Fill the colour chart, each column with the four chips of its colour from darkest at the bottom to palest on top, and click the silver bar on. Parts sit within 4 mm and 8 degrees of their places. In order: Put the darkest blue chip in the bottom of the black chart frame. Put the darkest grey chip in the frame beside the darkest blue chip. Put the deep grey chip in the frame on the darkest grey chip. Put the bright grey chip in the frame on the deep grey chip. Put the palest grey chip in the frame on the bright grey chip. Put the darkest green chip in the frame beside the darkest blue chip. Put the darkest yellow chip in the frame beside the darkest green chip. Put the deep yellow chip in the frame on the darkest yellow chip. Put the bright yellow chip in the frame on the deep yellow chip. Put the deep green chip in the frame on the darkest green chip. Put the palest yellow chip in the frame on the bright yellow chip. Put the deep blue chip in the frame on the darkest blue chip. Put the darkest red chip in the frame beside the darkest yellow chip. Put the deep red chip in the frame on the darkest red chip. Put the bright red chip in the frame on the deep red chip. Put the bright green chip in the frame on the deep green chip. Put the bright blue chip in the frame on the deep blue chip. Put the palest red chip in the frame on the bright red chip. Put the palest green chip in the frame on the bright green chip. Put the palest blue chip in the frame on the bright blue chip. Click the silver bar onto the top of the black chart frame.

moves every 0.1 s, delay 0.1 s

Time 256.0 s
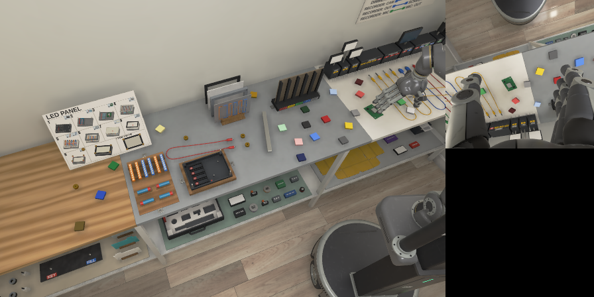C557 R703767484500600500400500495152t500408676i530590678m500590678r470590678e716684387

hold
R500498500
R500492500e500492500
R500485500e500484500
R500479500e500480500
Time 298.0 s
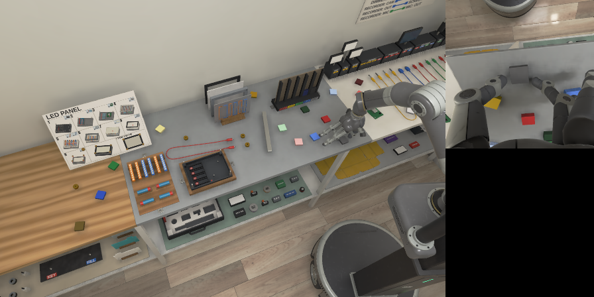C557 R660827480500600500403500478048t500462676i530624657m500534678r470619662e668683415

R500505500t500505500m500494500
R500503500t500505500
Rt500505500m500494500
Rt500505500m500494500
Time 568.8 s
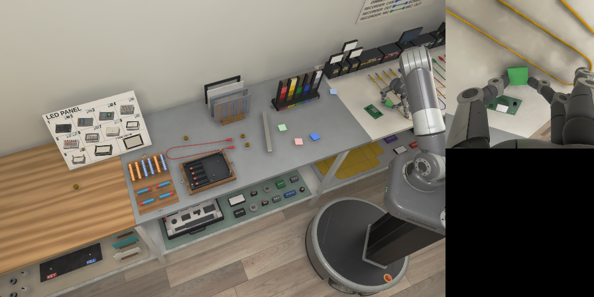C557 R737825538499600499575500433036t500467676i530613667m500526678r470611668e685700477

R496461497501500510500i500501499r500498501
R491456496501500513500
R486453495501500515500
R482452494500500516500i500499500r500501499
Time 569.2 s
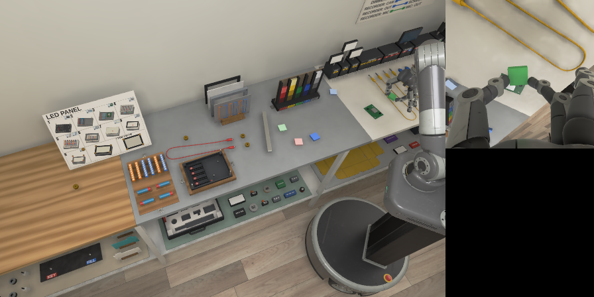C557 R734807537483599502573514433036t500467676i530613667m500526678r470608670e692689471

R478453492499501517500i500498501r500502499
R473456491498502517500i500498501
R470459490497502517500i500498501
R466461490497503517500
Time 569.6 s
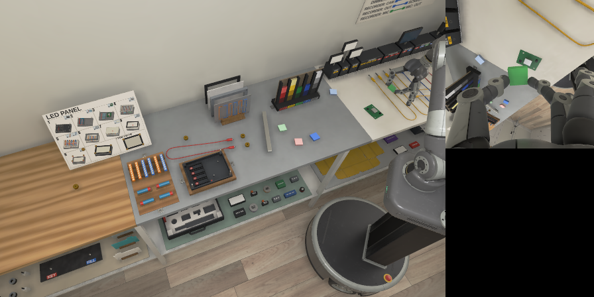C557 R723787533460592501566530431036t500467676i530611667m500526678r470610668e699678462

R463465489496504517500
R461468488496505517500
R459471488496506517500
R457473488496507517500
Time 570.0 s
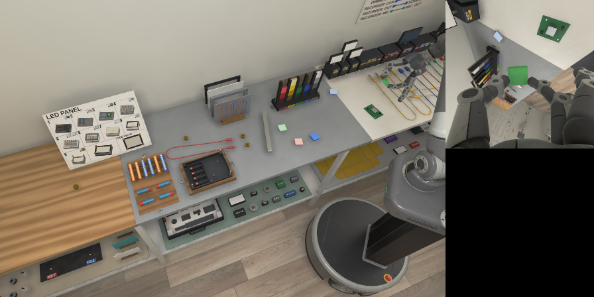C557 R706772528440580501552540425036t500467676i530610668m500526678r470610669e702671454

R455476488495509517500
R454479489495510516500
R455483489495511516500
R455486490496511515500
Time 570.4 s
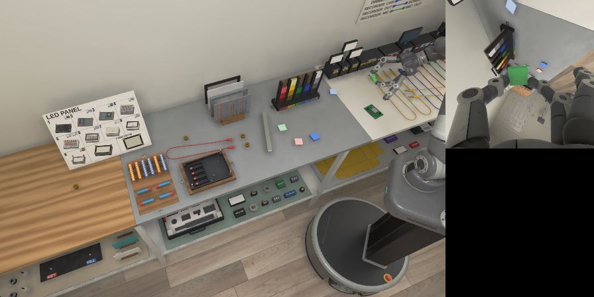C557 R686761523423564506531545416036t500467676i530610668m500526678r470610669e703665445

R456489491496512514500
R457491492496513514500
R458493494496513513500
R459496495497514512500
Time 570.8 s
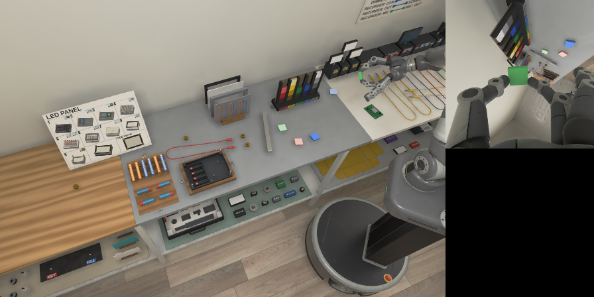C557 R667756520414548518505543410036t500467676i530610668m500526678r470610669e701661436

R459498496497514512500
R460499497497514512500
R461502499498515512500
R462504500498515511500
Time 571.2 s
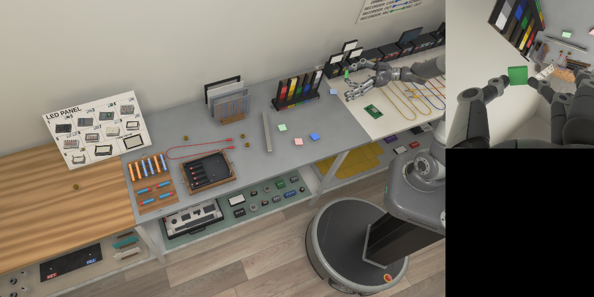C557 R649755519412533535478537410036t500467676i530610668m500526678r470609669e699658430

R463506502498515511500
R465507505499516511500
R466509507499516510500
R467511508499516510500
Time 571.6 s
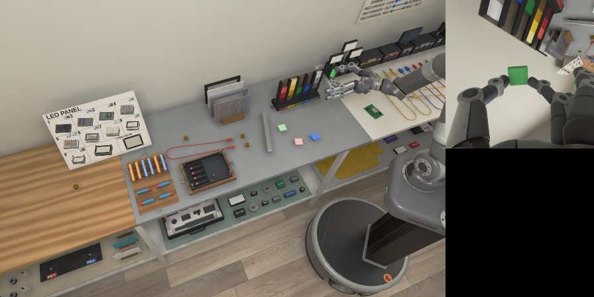C557 R633757521418520554452529417036t500467676i530610668m500526678r470609669e694659431

R469513511499516510500
R471514513500516510500
R473516515500516510500
R475517517500516510500
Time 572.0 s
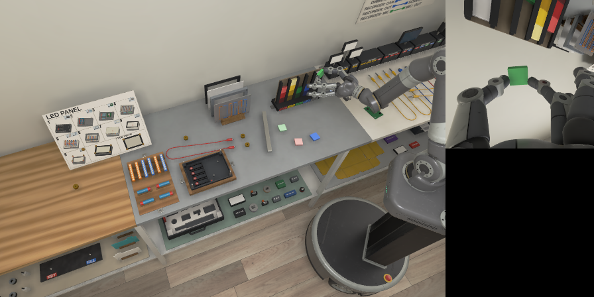C557 R620762526431510572430519431036t500467676i530610668m500526678r470609669e684664438

R478517519501517510500
R480517520501517510500e473529527
R483517520501515509500
R487516519501513507500
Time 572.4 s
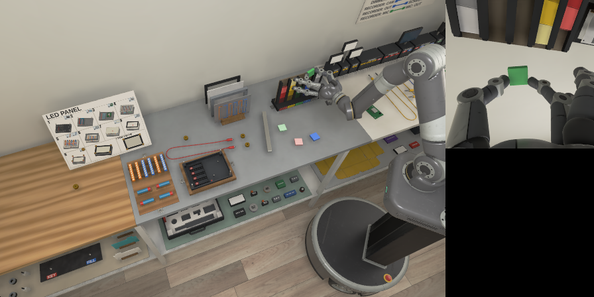C557 R611769535450500586414508450036t500467676i530610668m500526678r470609669e671675449

R489513515501510506500
R492510512501507504500
R495507509501504503500
R497504505500502502500
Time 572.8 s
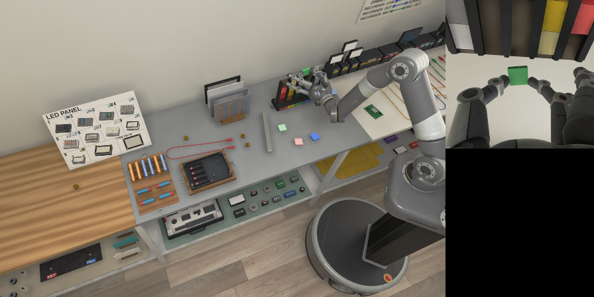C557 R608774542462495592408501462036t500467676i530610668m500526678r470609669e663684456

R499502502
hold
R500500500
hold
hold
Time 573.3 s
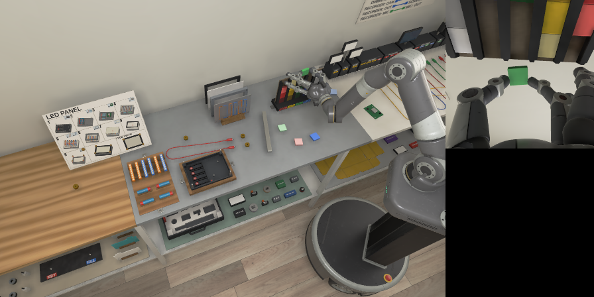C557 R607775543463495593407500463036t500467676i530610668m500526678r470609669e662686457

hold
hold
R499503502501500499500
R498506504
R498507503501500499500
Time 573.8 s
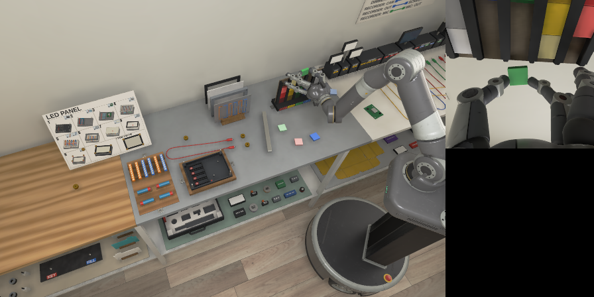C557 R607776544463495593407501463036t500467676i530610668m500526678r470609669e662687458

R499505501
R499503499499500501500
R499501499498500503500
R501501501497499507500
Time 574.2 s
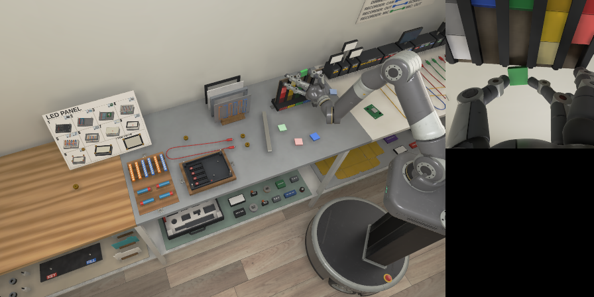C557 R606778544463495593407500463036t500467676i530610668m500526678r470609669e661689459

R502502502496499511500
R502501503497500508500
R500501503499500503500
R499502501499500500500
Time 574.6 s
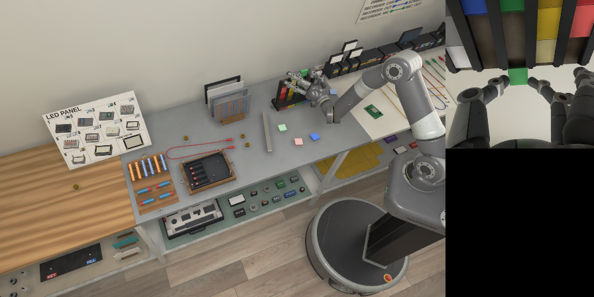C557 R607778545463495593408488463036t500467676i530610668m500526678r470609669e662690460

R500503501498500499500
hold
hold
hold
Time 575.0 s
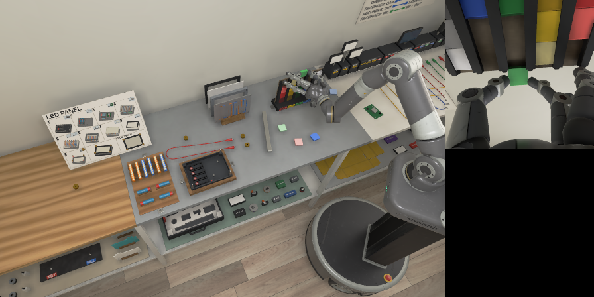C557 R607779545463496593408488463036t500467676i530610668m500526678r470609669e662690460

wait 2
R500502500
R500503500t500503500m500496499r500501499
R500503500t500501500m500499500r500501500
Rt500499500m500501500r500500501
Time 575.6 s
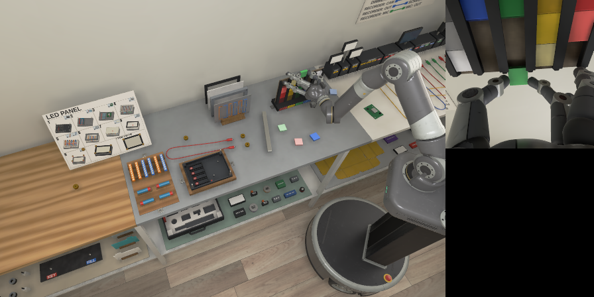C557 R607780545463496593408488463036t500467676i530610668m500526678r470610668e662690461

Rt500498500m500502500r500499501
R501500499t500496500m500503500r500499500
R503497493500497499500t500495500m500504500r500499500
R505494487499493497500t500493500i500507495m500510500r500509493
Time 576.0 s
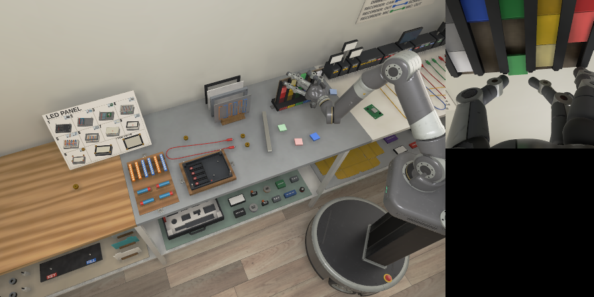C557 R607780545462497593408488462042t500464676i530610668m500529678r470606671e662690461

R507491486499490496500t500496500i500511492r500512492
R508491486498487495500i500511492r500513491
R507492487498484493500t500499500i500508494e522479491
R508492487499483492500i500505496r500506495e523480491
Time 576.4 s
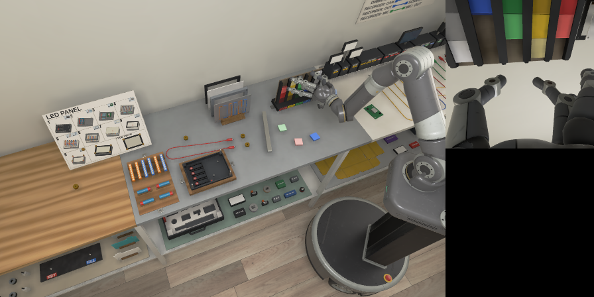C557 R609777538447502585415493447055t500460676i530620661m500538678r470616665e667683457

R508492487499483493500r500505496
R507492486498482493500i500502498r500505496
R506491487499482492500r500505496
R507491487499482492500r500505495
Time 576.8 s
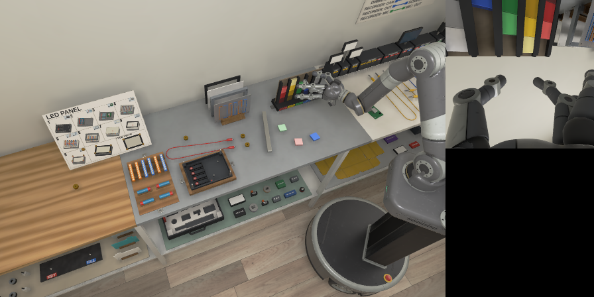C557 R612773532428510568431501427056t500460676i530624657m500538678r470621661e676675453

R507491487499483492500
R507491487500483491500r500504496
R506491486501482491500
R505491486501482492500
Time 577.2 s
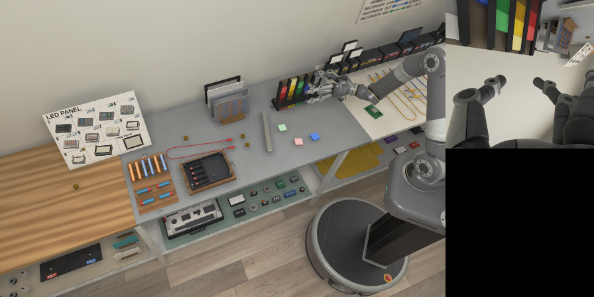C557 R615770525414520548453509412056t500460676i530625657m500538678r470621660e682669447

R505490487501483492500
R506490486501483491500r500505496
R505489484502483491500
R505490484502483491500r500503497
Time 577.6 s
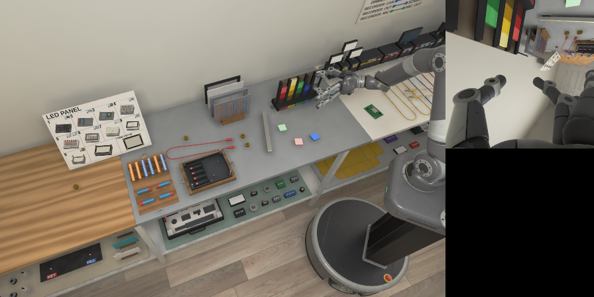C557 R617766518408530526478515404056t500460676i530625657m500538678r470623658e686665443

R505489483503483491500
R505489482504483490500
R504489481504484490500
R504490480504484490500
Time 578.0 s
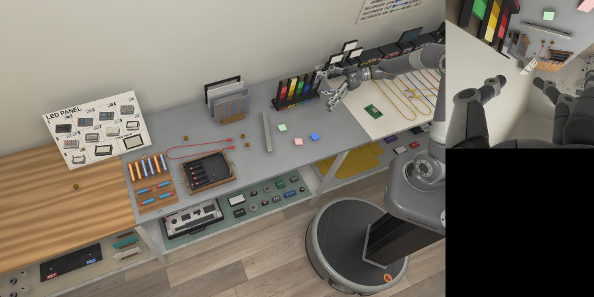C557 R620762510410543505505522402056t500460676i530625657m500538678r470625656e688662438

R503490478504484490500
R503492476505485489500
R503496473506486489500
R501502471506487488500
